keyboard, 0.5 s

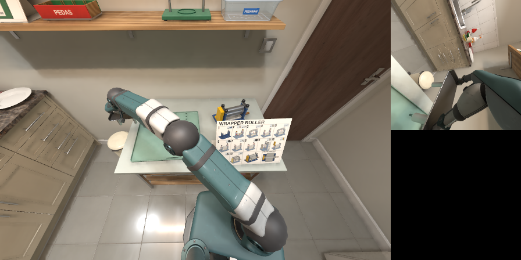R -414 530 521, 6 87 48, -99 0 11, 67, tips 23 -11 123, 23 106 124, 6 35 76. Base. Camera 803, 0 80 60, 100 0 0

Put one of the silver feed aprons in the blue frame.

> w1 z29 B 0 0 -5.3
